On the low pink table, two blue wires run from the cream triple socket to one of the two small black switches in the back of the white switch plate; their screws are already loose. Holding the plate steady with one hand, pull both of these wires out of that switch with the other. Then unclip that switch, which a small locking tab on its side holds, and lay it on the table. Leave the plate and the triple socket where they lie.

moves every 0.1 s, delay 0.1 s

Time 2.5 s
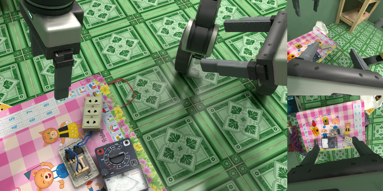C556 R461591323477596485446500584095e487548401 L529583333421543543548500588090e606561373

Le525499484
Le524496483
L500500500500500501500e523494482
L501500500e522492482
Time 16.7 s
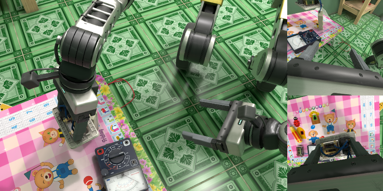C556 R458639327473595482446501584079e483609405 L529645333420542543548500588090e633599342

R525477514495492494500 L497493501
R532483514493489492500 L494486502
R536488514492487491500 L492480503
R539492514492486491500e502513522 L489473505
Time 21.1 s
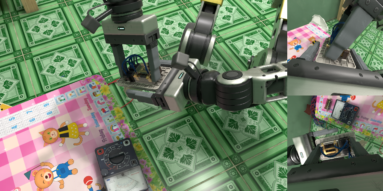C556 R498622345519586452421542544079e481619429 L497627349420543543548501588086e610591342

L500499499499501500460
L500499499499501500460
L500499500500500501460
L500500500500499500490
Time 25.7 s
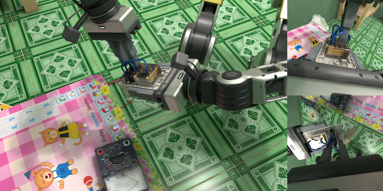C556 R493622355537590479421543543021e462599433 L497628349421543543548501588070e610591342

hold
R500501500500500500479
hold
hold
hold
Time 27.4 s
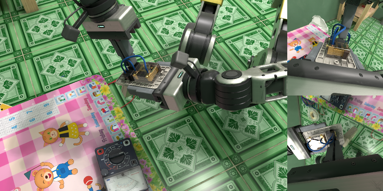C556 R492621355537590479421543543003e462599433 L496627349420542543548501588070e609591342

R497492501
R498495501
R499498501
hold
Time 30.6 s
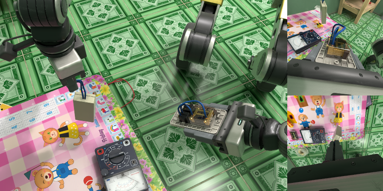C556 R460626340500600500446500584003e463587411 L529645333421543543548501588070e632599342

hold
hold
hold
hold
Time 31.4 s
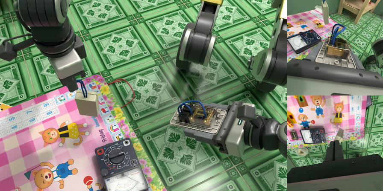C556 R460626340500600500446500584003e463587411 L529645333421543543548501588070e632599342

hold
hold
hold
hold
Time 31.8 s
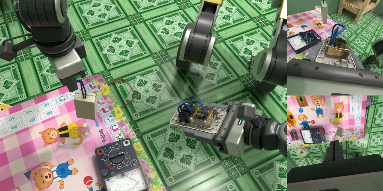C556 R460626340500600500446500584003e463587411 L529645333421543543548501588070e632599342

hold
hold
hold
hold
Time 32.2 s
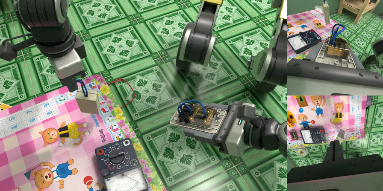C556 R460626340500600500446500584003e463587411 L529645333421543543548501588070e632599342

hold
hold
hold
hold
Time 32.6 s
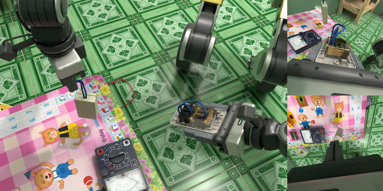C556 R460626340500600500446500584003e463587411 L529645333421543543548501588070e632599342

hold
hold
hold
hold
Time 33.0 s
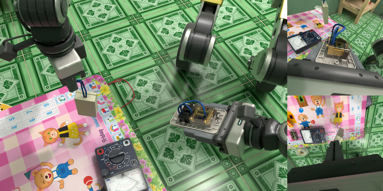C556 R460626340500600500446500584003e463587411 L529645333421543543548501588070e632599342

hold
hold
hold
hold
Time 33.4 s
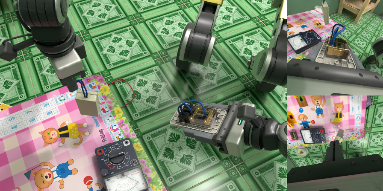C556 R460626340500600500446500584003e463587411 L529645333421543543548501588070e632599342

hold
hold
hold
hold
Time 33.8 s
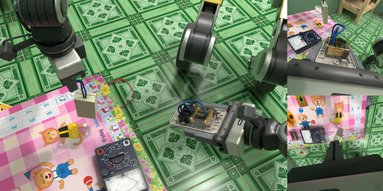C556 R460626340500600500446500584003e463587411 L529645333421543543548501588070e632599342

hold
hold
hold
hold
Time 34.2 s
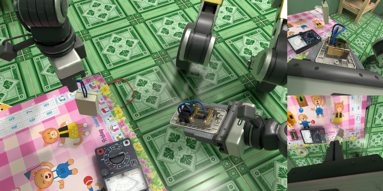C556 R460626340500600500446500584003e463587411 L529645333421543543548501588070e632599342

hold
hold
hold
hold
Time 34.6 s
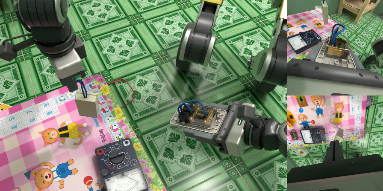C556 R460626340500600500446500584003e463587411 L529645333421543543548501588070e632599342

hold
hold
hold
hold
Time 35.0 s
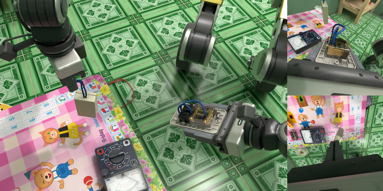C556 R460626340500600500446500584003e463587411 L529645333421543543548501588070e632599342

hold
hold
hold
hold
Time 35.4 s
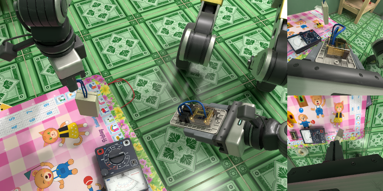C556 R460626340500600500446500584003e463587411 L529645333421543543548501588070e632599342

hold
hold
hold
hold
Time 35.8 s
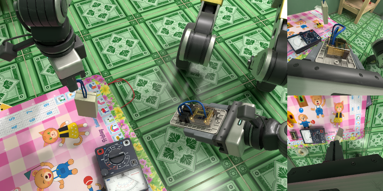C556 R460626340500600500446500584003e463587411 L529645333421543543548501588070e632599342

hold
R500501503500499500500
R501503507500497500500
R502506513500495499500
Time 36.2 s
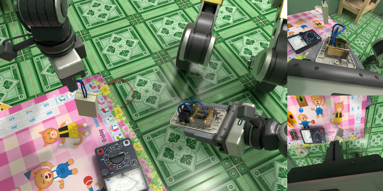C556 R460626341500600500446500584003e463587411 L529645333421543543548501588070e632599342

R503508518500493499500
R503510524500491500500
R504512528500490500500
R504512529501489500500
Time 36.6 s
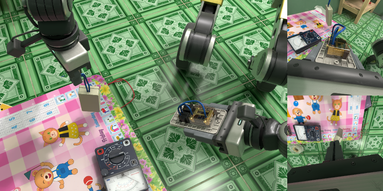C556 R461629348500600500437500578003e460589419 L529645333421543543548501588070e632599342

R504512528501489500500
R504512525500490500500
R503512520500492500500
R502513511
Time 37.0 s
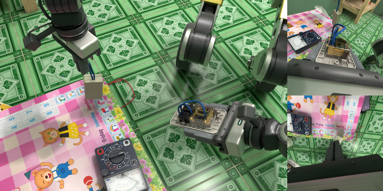C556 R463635360500600500426500567003e457589432 L529645333421543543548501588070e632599342

R501514503500498500500
R499513493
R497511485
R496509480
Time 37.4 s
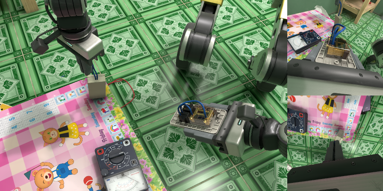C556 R463640362500600500423500564003e458590434 L529645333421543543548501588070e632599342

R496508478500500500500
R497509478
R499511478
R500512477
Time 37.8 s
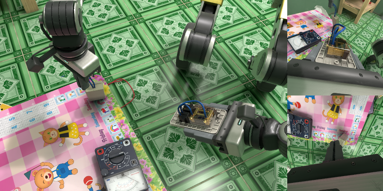C556 R462644353500600501423500564003e461593425 L529645333421543543548501588070e632599342

R501512478
R501513479
R501513479
R501515480
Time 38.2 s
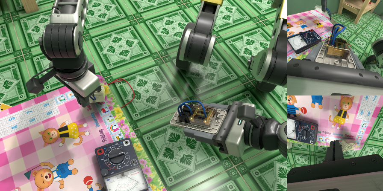C556 R462649344500600501423500564003e465596415 L529645333421543543548501588070e632599342

R501517482
R501518483
R501519485
R500521487
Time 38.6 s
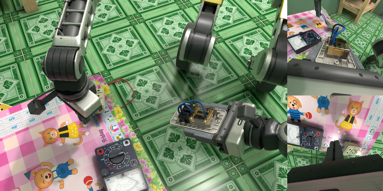C556 R463656336500600500423500564003e471597407 L529645333421543543548501588070e632599342

R500521489
R500521491
R500520493
R501515495
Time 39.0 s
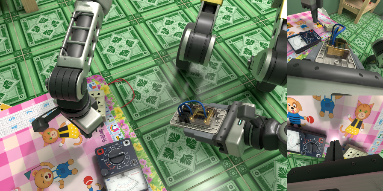C556 R463666331500600500423500564003e476599400 L529645333421543543548501588070e632599342

R500509496
R500504498
hold
R500500500
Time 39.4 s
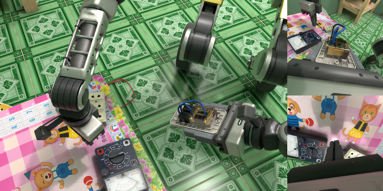C556 R463670329500600500423500564003e480599397 L529645333421543543548501588070e632599342

hold
hold
R500500500500500500532
hold
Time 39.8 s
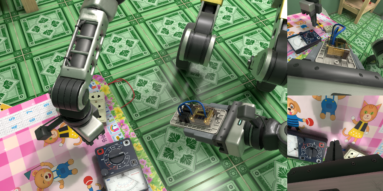C556 R463670329500600500423500564003e480599398 L529645333421543543548501588070e632599342

hold
hold
R500498500
R500492500
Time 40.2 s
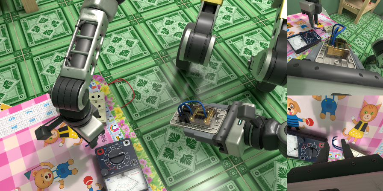C556 R463670329500600500423500564035e480599398 L529645333421543543548501588070e632599342

R500483500
R501471503500499500500
R502462508499497499500e479491518
R505459519498493498500
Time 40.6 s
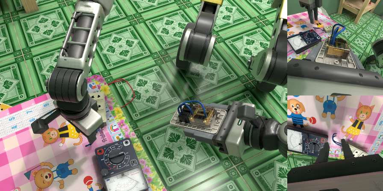C556 R463661330500600500422500563035e477598400 L529645333421543543548501588070e632599342

R509461530497489498500
R511462536496487497500
R511463537496485497500 L499499501
R511463537495482497500 L493496504
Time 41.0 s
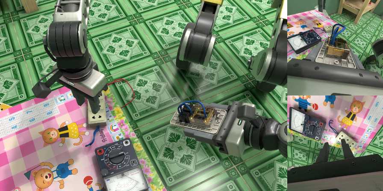C556 R467644342503600494413505549035e465595415 L529645333421543543548501588070e632599342

R512464537493479497500 L486492508
R512464537492476497500 L475486513
R513464535491473498500 L467481517
R518464529489472498500 L462479520e474489497
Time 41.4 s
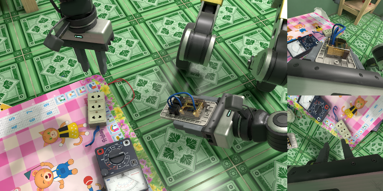C556 R471628358509599486402512518035e456588434 L521641337421543543548501587070e629598342

R524466519489472498500 L462478520e472487498
R533472502490474499500 L462478520e471488500
R538479487490477499500 L464480519e471489502
R532487484493484499500 L472484515e477491502
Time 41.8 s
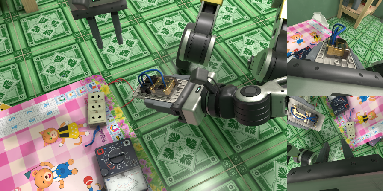C556 R483615364518595476403513478035e454579446 L504631345421543543549501587070e617594341

R521492488495490500500 L481489510e484494502
R511497493 L491495505e492497501
hold
hold
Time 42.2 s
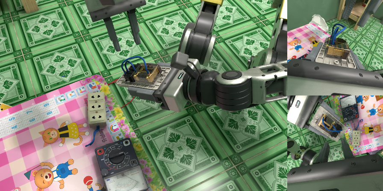C556 R491612359522594473407511465035e455583439 L497627349421543543548501588070e610591342

hold
R501506498
R503513496
R505519495
R505521494
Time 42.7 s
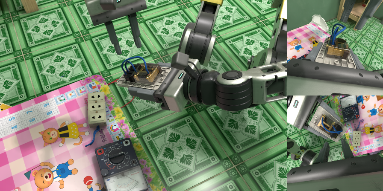C556 R491615358522594473407512465035e455584438 L497627349421543543548501588070e610591341

R505518494
R503513496
R502509497
R501507498
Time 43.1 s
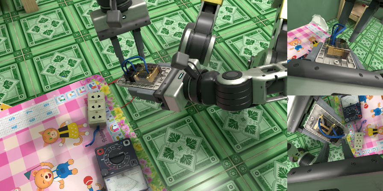C556 R493622356522594473407512465035e456587437 L497627349421543543548501588070e610591341

R501504499
hold
hold
R500500500500500500496
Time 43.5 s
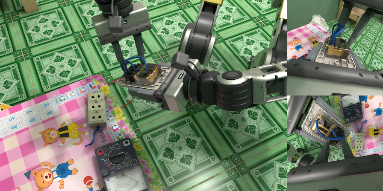C556 R494624356522594473407512465035e457588437 L497627349421543543548501588070e610591341

hold
R500501500
R501503499
R502505499
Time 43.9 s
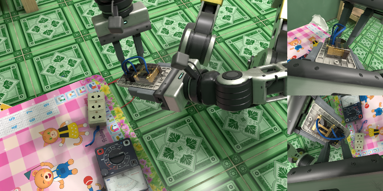C556 R494625356522594472407512465031e457588437 L497627349421543543548501588070e610591341

hold
hold
R500501500500500500469 L499498500
hold
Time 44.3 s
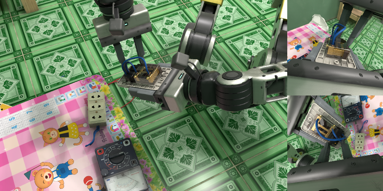C556 R494626355522594472407512465030e457589437 L497628349421543543549502587070e610591341

hold
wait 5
R500499501
R499496502
R498494502
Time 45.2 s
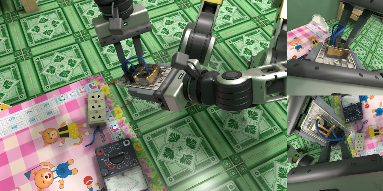C556 R494625356522594472407512465027e457589437 L497627349421543543549502587070e609591341

R497492502
R496490502
R495488503
R495487503
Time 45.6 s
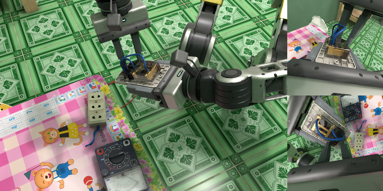C556 R493623356522594473407511465027e456588437 L496626349420541544549501587070e609590342

R496489502
hold
R499499500
hold
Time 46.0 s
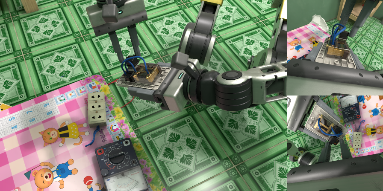C556 R492619357522594472407512465027e456586438 L497627349421543543548501588070e610591342

hold
R493499504500500500506 L507504497500500500506
R484499507501500500500 L515508492
R473504503503504502500 L525514486
R464512497506508505506 L533518483
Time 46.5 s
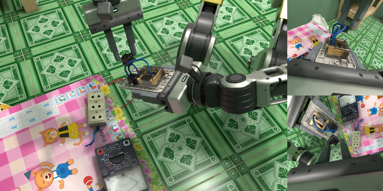C556 R488619358522594473407512465028e455584440 L500629347420543543548502588070e612592341

R459520489509510507500 L538522480
R458527484510512508500 L539521480
R460535483509513509500 L538522480e526508501
R463540484507512509500 L536520481e523506502
